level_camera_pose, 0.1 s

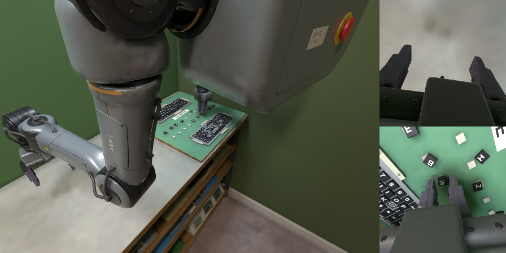R 72 559 936, 0 100 -1, -57 1 82, 22. L -453 502 430, 0 100 0, 76 0 65, 94. Base. Camera 606, 0 58 81, 100 0 0
R518640484500600499443501582022 L387626357500600500576500565094 B500500500

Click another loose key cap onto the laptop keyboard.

R518643484 L387625357
